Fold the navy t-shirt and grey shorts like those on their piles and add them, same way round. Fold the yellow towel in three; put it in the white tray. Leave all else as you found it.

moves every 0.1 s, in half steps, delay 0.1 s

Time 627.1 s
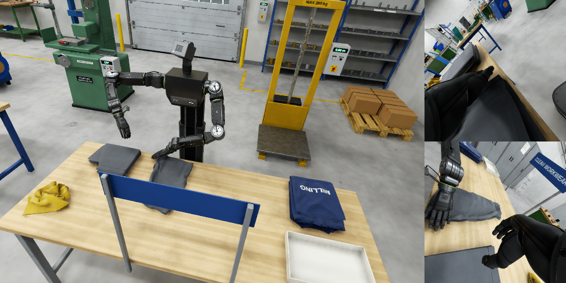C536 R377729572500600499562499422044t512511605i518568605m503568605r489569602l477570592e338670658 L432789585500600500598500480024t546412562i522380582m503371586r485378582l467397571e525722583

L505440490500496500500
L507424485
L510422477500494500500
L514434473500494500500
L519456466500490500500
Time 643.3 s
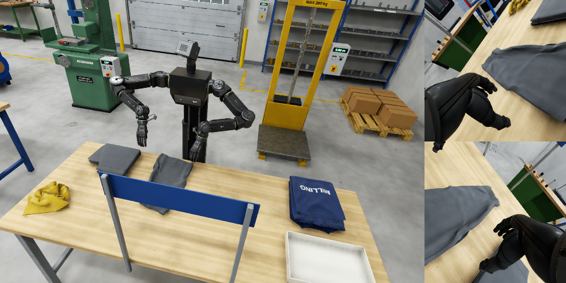C536 R409739568500599515502515401062t512502605i518576605m503577605r489577602l476578591e352672632 L488746547508599513550485585058t513495605i518426605m504422605r489423603l476422590e568696587

R572522484502538500500 L461490511502466498500e455490464
R572522484502536500500 L465492511502468498500e459486466
R569522486502534500500e557510425 L467494511502472498500t500502500l500499500e461484468
R557518489502528500500e554500436 L473494510502476500500e466482473
R545514492502522500500e545494450 L479496508502482500500e472484477
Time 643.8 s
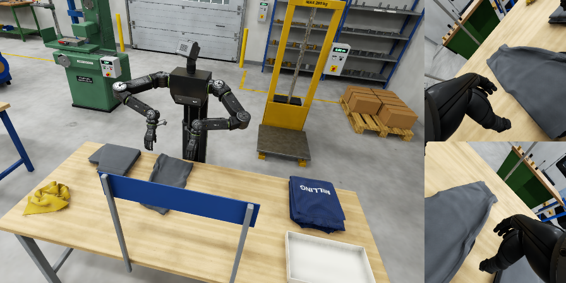C536 R422743564504599517479517404062t512502605i518576605m503577605r489577602l476578591e362675617 L481744549506599516532483593062t513498604i518424606m504423605r489423603l477422591e560693581

R528508496e529496468
Re516496483 L493498505500494500500
hold
hold
hold
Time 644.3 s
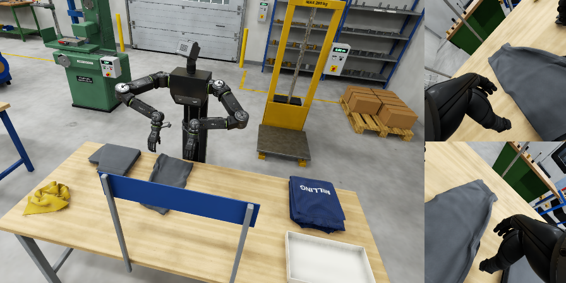C536 R426744563505598517473518405062t512502605i518576605m503577605r489577602l476578591e366674613 L479744550505599517527483595062t513498604i518424606m504423605r489423603l477422591e559692579

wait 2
R501506492498500500500 L497506492e493492493
R500514482496502502500 L492514481498502500500e487482487
R499526468494502501500 L485526467494502501500e477480482
R498536456492504501500 L482536454492504501500e472486481
R499548448492504503500 L479548446490504503500e465504485
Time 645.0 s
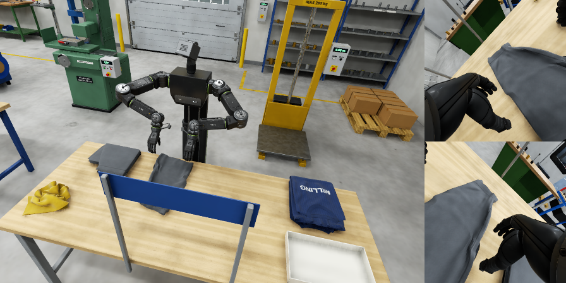C536 R426747560504599515473516405062t512502605i518576605m503577605r489577602l476578591e368676612 L478747546504599515527484595062t513498604i518424605m504423605r489423603l477422591e556689577

R501558446490504503500 L477556442490504503500e463518489
R501564448488504503500 L477564446490504503500e462534495
R500568452488504503500 L480568450488504503500e462544499
R500572458488504503500 L482572456488504503500
R499574466488504503500 L483576462488504503500
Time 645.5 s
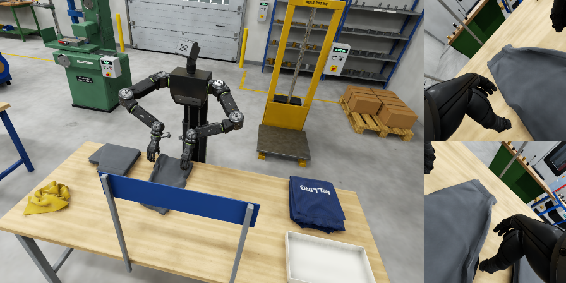C536 R426759549503600509470510405062t512502605i518576605m503577605r489577602l476578591e374683607 L473759535503600509530490595062t513498604i518424605m504424605r489423603l477422591e549695576

R500578472488504503500 L487578469490504503500
R500578478488502503500 L490580475490502503500
R501578484490502503500e535550493 L491578483490502503500
R501574488e535546495 L495576488492500503500
R501564494494500501500e528536496 L497566494494500503500
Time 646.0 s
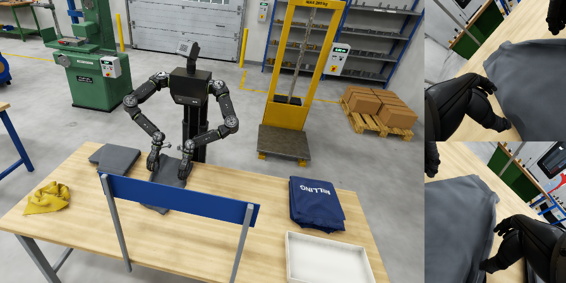C536 R426774543501600503468503405062t512502605i518576605m503577605r489577602l476578591e380693606 L471774529502600503532497595062t513498604i518424605m504424605r489423603l477422591e543703578

R502550498494500501500 L498552498
R500532500 L498532500496500502500
hold
L500504502
R500500502500500500500
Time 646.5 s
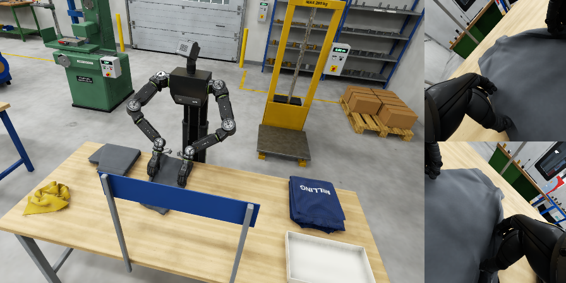C536 R426782542500600500468500405062t512502605i518576605m503577605r489577602l476578591e383697606 L470782528501600500532500595062t513498604i518424605m504424605r489423603l477422591e541707579

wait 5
L500498502
hold
hold
R500500502 L500500502
R500504502 L500504502
R500508504 L500506502
R500508504 L500508502
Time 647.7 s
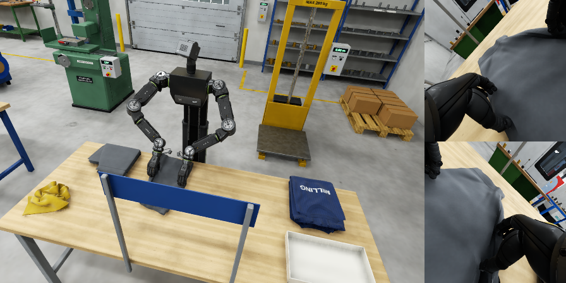C536 R426782542500600500468500405062t512502605i518576605m503577605r489577602l476578591e383698606 L470782528501600500532500595062t513498604i518424605m504424605r489423603l477422591e541707579

R502508502 L500508502
R502508502 L500510502
R500510502 L500510504
R500510502 L500510504
R500510502 L500510502
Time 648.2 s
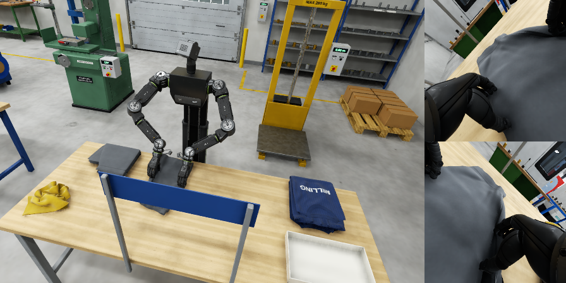C536 R426784543500600500468500405062t512502605i518576605m503577605r489577602l476578591e384699606 L470785528501600500532500595062t513498604i518424605m504424605r489423603l477422591e540708580

R502508502 L500510502
R502508502t500501500i500499500r500495500l501496501 L500510502t500499500r500504500l500504501
R500508502t501510500i500494500m500497500r500494500l501494501 L500510502t500490500i500504500m500503500r500506500l500505501
R500510502t501519499i500490500m500495500 Lt501481499i500509500m500505500
Rt502524498i500487500m501492500r500497500l500497500 Lt501475498i500513500m500507500r500504500l499501499
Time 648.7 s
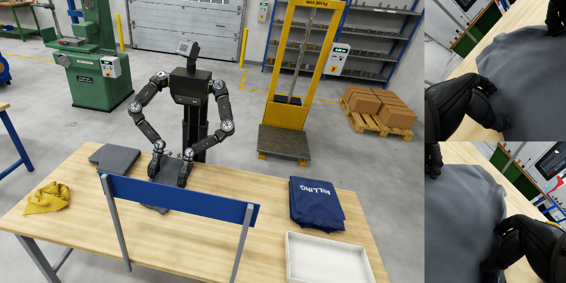C536 R426786543500600500468500405056t512506605i518574605m503576605r489572602l477573592e385700606 L470786528500600499532500595057t512494604i517425605m504425605r489427603l478428593e539709580

R500506500t501518498i500489500m501492500r500495500l499496500 Lt501481498m500508500r500505500l499502499
Rt501510498i500491499m500492499r500492500l499493500 Lt501491499i500509500m500508500r500508500l499505499
Rt500502499i500494499m500495500l500495500 Lt500499499i500506499m500505500r500505500l500506499
Rt500494501i500499500m500499501r500499500l500500501 Lt500507501i500502500m500501500r500500499l500498499
Rt499488502i500505501m500503501r500505500l500505500 L504506504t500513501i500498500m500497500r500495500l500494500
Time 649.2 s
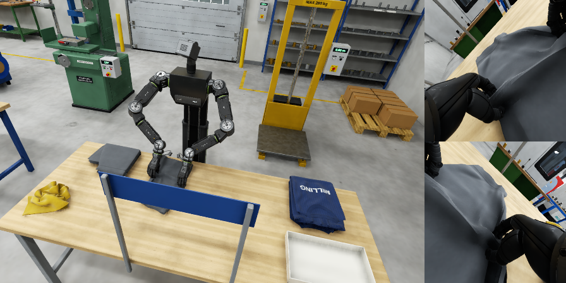C536 R426786542500600499468499405030t513522603i518564605m503567604r489564602l477566592e385700606 L470786527500600499532501595031t513477603i517433605m504434605r489435602l477435592e539709580

Rt499486502i500506501m500504501r500507500l501504500 Lt500514501i500496500m500496500r500494500l500495500
R500506504t500487500i500507500l500504499 Lt500513501m500496501l500496500
Rt500489500i500506500m500503501 Lt500511500
Rt500491500i500505500l500502500 Lt500509500i501498500
Ri500505500 Lm499497501
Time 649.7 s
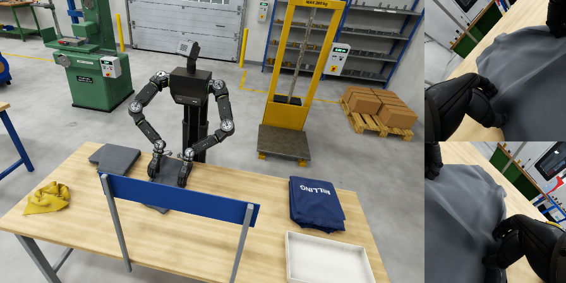C536 R426786543500600500468500405049t512508604i518569605m503570605r489571602l477572591e385700606 L470786528500600499532501595049t513492604i517430605m504431605r489429602l477427592e539709580

Rt501504500i500499500m500499500r500494500l500495500 L502508502t500495500i500502500m500500501r500506500l500505500
Rt501515499i500494500m500497500r500493500l500493500 Lt501484499i500507500m500503500r500507500l500507500
Rt502523497i500489499m500495499 Lt501475497i500511499m500505499
Rt502524495i500488498m500493499r500497500l500497500 Lt502476496i500513499m500507499r500503500l500503500
Rt502520495i500487498m500492499r500495500l500495500 Lt501481495i500513498m500507499r500504500l500504500
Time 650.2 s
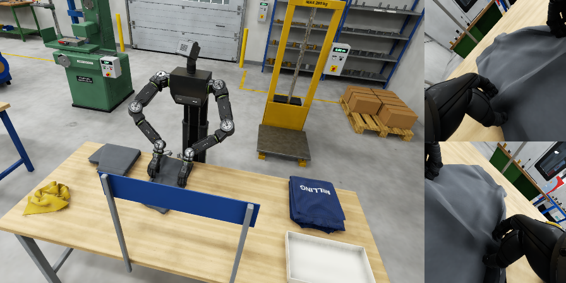C536 R426786543500600500468500405032t513521603i518564605m503567604r489565602l477566592e385700606 L470786528500600499532501595031t513478603i518435605m504434604r489436602l477434592e539709580

Rt500509498i500491499m500493500r500494500l500493500 Lt501492498m500506500r500506500l500506500
R500506504t500507499i500491499m501493500r500493500l500494500 L502506504t500495499i500509499m500506500r500506500l500506500
Rt500502500i500494499r500495500l500495500 Lt500500501i500506500r500505500l500505500
Rt501506499i499492499m500494500r500495500l500495500 L502506504t500493498i499509499m500505500r500505500l500504500
Rt500505499i499493499m500496500 L502508504m500504500l500504500
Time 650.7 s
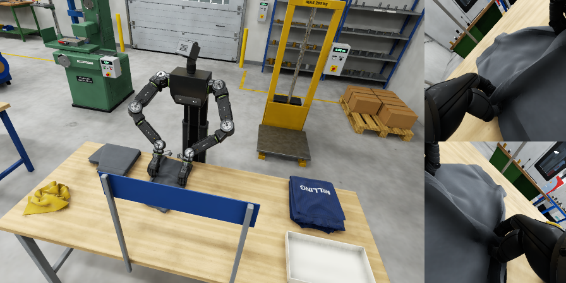C536 R426786542500600499468499405013t514531601i518556604m504558604r489556602l477558592e385700606 L470786528500600499532501595013t514468601i518443604m504442604r489443602l477442592e539709580

Rt501510497i499491498m500495499r500497500l500497500 Lt501490497i500510498m500505500r500504500
Rt501512496i500490497m500495499r500497500l500497500 Lt501491497i500510498m500505500r500503500l500503500
Ri500489497m500495499r500497500 Lt501490496m500505499r500503500l500503500
Rt501512495m500495499l500498500 Lt501490496i500511497m500505499r500503500l500503500
Ri499489497r500497499l500498500 Lt501489496r500503500l500503500
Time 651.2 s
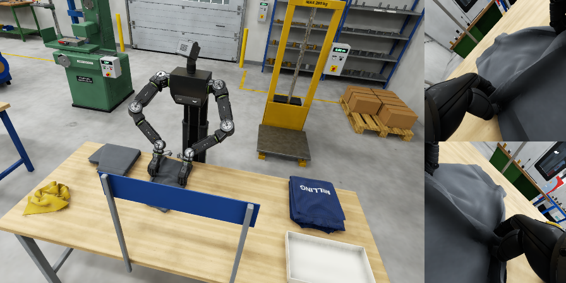C536 R426786542500600499468499405008t513533602i518554605m503554604r489552603l477552592e385700606 L470786528500600499532501595005t514465601i518447605m504447604r489449603l476448592e539709580

Ri499489497m500495499 Lm500504499
Rt502512495 Li499511497m500504499r500502499
Ri500488497r500497500l500499500 Lt501488495m500505499r500502499l501501500
Rt502513495 L502508502
Rm501495499l500499500 Li500512496m500505498r500502500l500501500
Rt502514495i499488496m500495499r501497499l500498500 Lm500505498
Lt501487495
Rt502515494i499487496m500494498
Rr500497499
Lm500505498r500502500l500501500
Rl500499500
Rr500497500
hold
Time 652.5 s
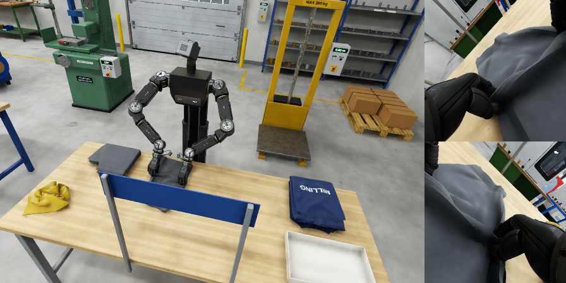C536 R426786542500600499468499405006t513533602i518552605m503552604r489549603l476548592e385700606 L470786528500600499532501595004t514465602i518448605m503449604r489452603l476452592e539709580

hold
R500502504 L502502504
R500496504t502516493 L502494502
R500486502i499487495 L504484502
R500474502 L504472502502500500500
R500462502m501495498 L504460502t501487494i499512496m500505498
R500456502502500500500i500488496 L502454502
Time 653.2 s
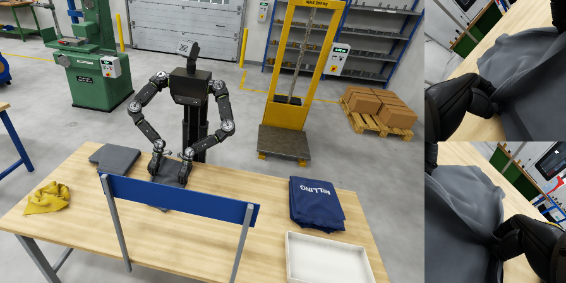C536 R426783542500600500468500405004t513533602i517551605m503550604r489548603l476548592e383699606 L470783528500600500532500595003t514464602i518448605m503449604r489453603l476452592e541708579

R498452502 L500450502
R498450500r500498499 L500450502l500501500
R498450500r500497499l500499500e488468495 L500450500500498500500m501506498
R498450498e488466495 L500450500r500501499
R500450498500498500500i499488496 L502450500t501486494
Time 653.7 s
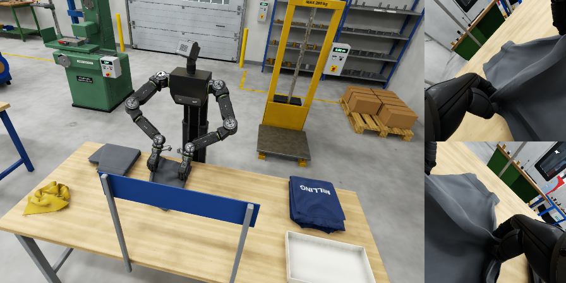C536 R425774542500600501468501405004t513533603i518550605m504550604r489547603l476547592e380693606 L470773528500600500532500595003t514465602i518448605m503449605r489453602l476453592e544704578

R500450498t502517493 L502450500i499512496r500501500
R500452498m500495499 L502452502e509474491
R498456498 L500456502i500513496
R498464498l501499500 L500464500500498500500r501501500
R500470498t502518493i500487496m500494498r501497499 L500472500m500506498
